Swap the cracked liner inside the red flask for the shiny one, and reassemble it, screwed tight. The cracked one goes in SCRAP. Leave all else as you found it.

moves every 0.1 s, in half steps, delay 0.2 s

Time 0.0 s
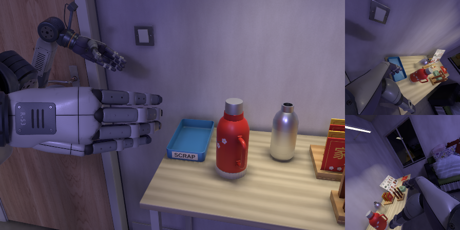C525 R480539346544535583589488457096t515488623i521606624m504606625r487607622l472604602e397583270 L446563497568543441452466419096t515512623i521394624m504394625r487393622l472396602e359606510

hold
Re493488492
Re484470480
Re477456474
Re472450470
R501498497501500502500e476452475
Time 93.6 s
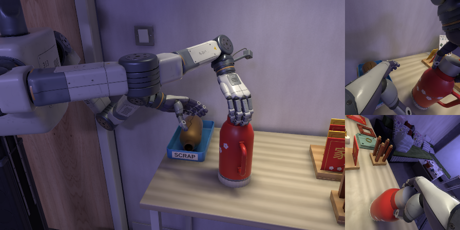C525 R548603462500600500538500408056t515512624i521582625m504583625r487575621l472578610e478554427 L516614481564567462449500414096t515526614i521380615m503379617r487378612l472383593e430630531

R497490499500416500500
R496494500500396500500r501497500
R496494501500384500500
R496494500500382500500
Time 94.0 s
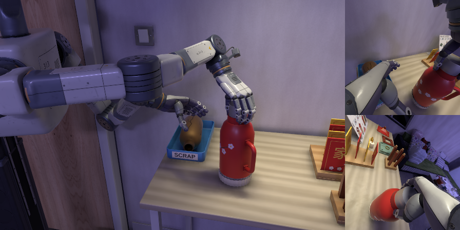C525 R547602462500600500572500431056t515512624i521582625m504583625r487575621l472578610e479552415 L516614481564567462449500414096t515526614i521380615m503379617r487378612l472383593e430630531

R496494500500382500500
R496496501502384499500r501498499
R498494501502392499500e483516438
R500494500502400499500
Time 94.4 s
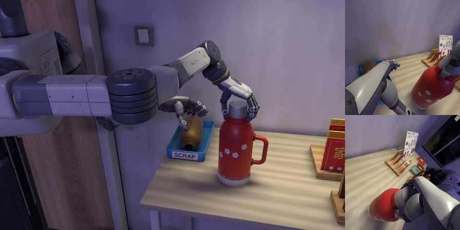C525 R547602462500600499600500496056t515512624i521582625m504583626r487575622l472578610e477554392 L516614481564567462449500414096t515526614i521380615m503379617r487378612l472383593e430630531

R500492500502406499500r501495499
R500494500502408499500
R502494499502410499500
R499496498500408500500
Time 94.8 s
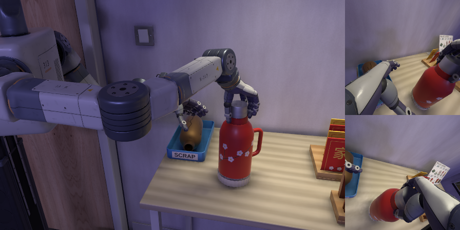C525 R546601462500600499572501569056t515512624i521582625m504583626r488575621l472578610e475558384 L516614481564567462449500414096t515526614i521380615m503379617r487378612l472383593e430630531

R499496498500406500500
R498496501500410500500
R498496501502424499500
R500496500499436498500
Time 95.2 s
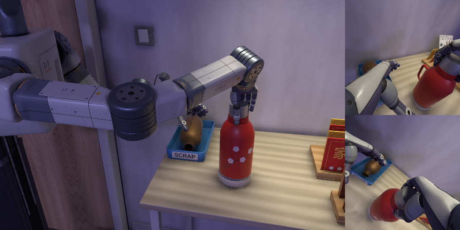C525 R546601461500600500516500599056t515512624i521582625m504583626r488575621l472578610e477563392 L516614481564567462449500414096t515526614i521380615m503379617r487378612l472383593e430630531

R497506499499460498500
R497518499
R500518496500516500500
R502512495498542501500e494520423
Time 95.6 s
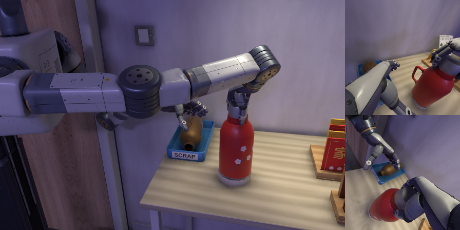C525 R546603462500600500478500598056t515512624i521582625m504583626r488575621l472578610e479559411 L516614481564567462449500414096t515526614i521380615m503379617r487378612l472383593e430630531

R502512495498562501500
R501514497498580501500
R500512500500592500500
R500512500500596500500
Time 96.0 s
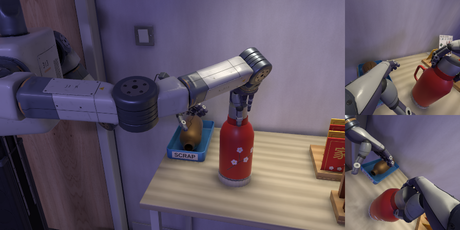C525 R546603462500600500508500600056t515512624i521582625m504583625r488575621l472578610e478562400 L516614481564567462449500414096t515526614i521380615m503379617r487378612l472383593e430630531

R501512497501592502500e488478451
R501512497501590502500e494462472
R501514497500590500500e498458490
R501514497500592500500e504464509
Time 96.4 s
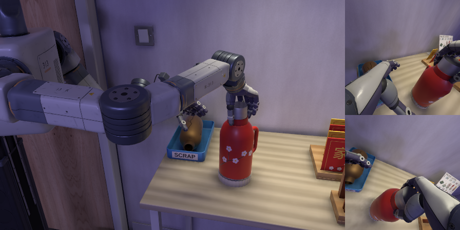C525 R546603462500600500566500575056t515512624i521582625m504583625r488575621l472578610e475561385 L516614481564567462449500414096t515526614i521380615m503379617r487378612l472383593e430630531

R502514499500598500500
R502514499499608503500
R502514499498616501500
R502514499498618501500e518496598
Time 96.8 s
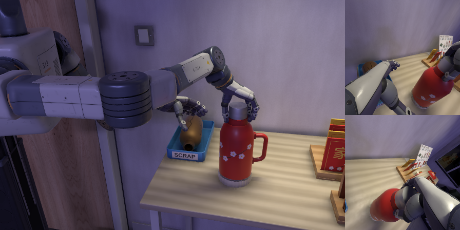C525 R547603462500600500598500519056t515512624i521582625m504583625r488575621l472578610e476553387 L516614481564567462449500414096t515526614i521380615m503379617r487378612l472383593e430630531

R501514497500620500500e515498612
R501512497500620500500e510506627
R501512497498610501500e498514623
R501512497498594501500e491518617
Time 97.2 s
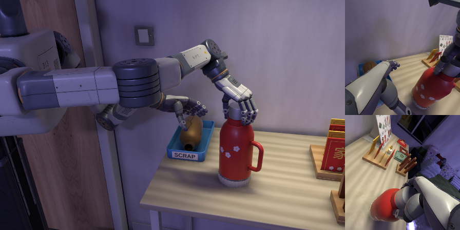C525 R547603462500600501581500441056t515512624i521582625m504583625r488575621l472578610e479552405 L516614481564567462449500414096t515526614i521380615m503379617r487378612l472383593e430630531

R499504498500562500500e490508581
R499490498500530500500
R499486498
R501486497
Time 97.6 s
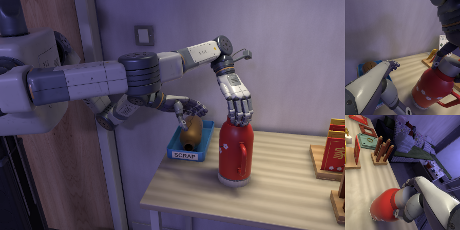C525 R547603462500600500538500407056t515512624i521582625m504583625r488575621l472578610e478553427 L516614481564567462449500414096t515526614i521380615m503379617r487378612l472383593e430630531

hold
hold
hold
hold
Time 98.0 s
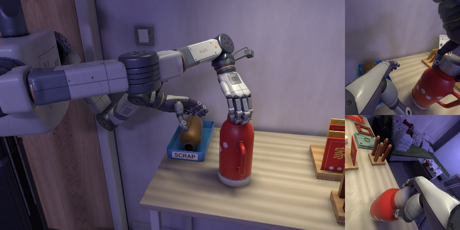C525 R547602462500600500536500407056t515512624i521582625m504583626r488575621l472578610e478552428 L516614481564567462449500414096t515526614i521380615m503379617r487378612l472383593e430630531

hold
hold
R498494501500470500500
R498496501500440500500t502545486
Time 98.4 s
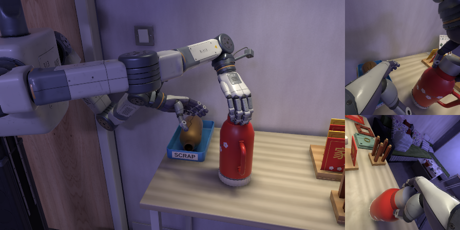C525 R548602462500600500536500407056t516512624i521582625m504583626r488575621l472578610e478552428 L516614481564567462449500414096t515526614i521380615m503379617r487378612l472383593e430630531

R497496499500410500500
R497494499500394500500e502490382
R496492500500384500500
R494494502500384500500e484496386
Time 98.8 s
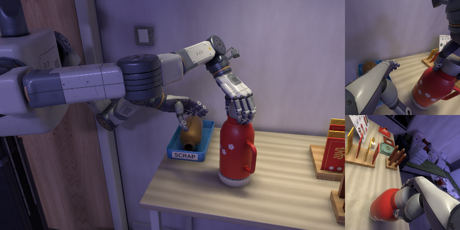C525 R548602462500600500574500433056t515512624i521582625m504583626r488575621l472578610e479552415 L516615481564567462449500414096t515526614i521380615m503379617r487378612l472383593e430630531

R494496502501384502500
R496494501503384501500
R497494499502392499500e483508438
R499494498502402499500
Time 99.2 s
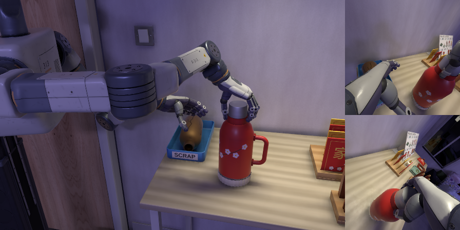C525 R547602462499600499600500497056t515512624i521582625m504583626r488575621l472578610e477551393 L516615481564567462449500414096t515526614i521380615m503379617r487378612l472383593e430630531

R500494500502408499500
R500496500502412499500
R500496500502414499500
R499494498502412499500
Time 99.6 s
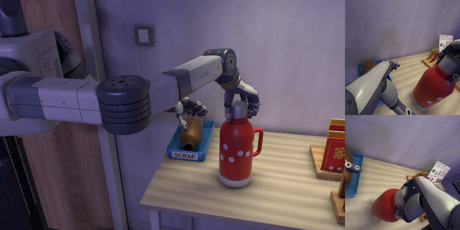C525 R546602462500600499572501569056t515512624i521582625m504583626r488575621l472578610e475555384 L516614481564567462449500414096t515526614i521380615m503379617r487378612l472383593e430630531

R499496498500406500500
R498496501500408500500
R499496503500422500500
R498494501499436498500
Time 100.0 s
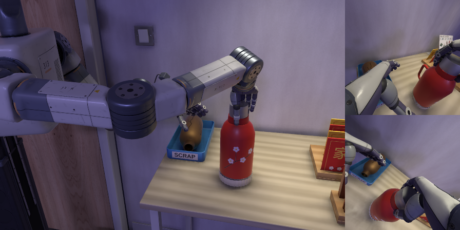C525 R546602461500600500517500599056t515512624i521582625m504583626r488575621l472578610e477561392 L516614481564567462449500414096t515526614i521380615m503379617r487378612l472383593e430630531

R497504499499458498500
R497516499
R499520498500512500500e498510471
R501512497498538501500
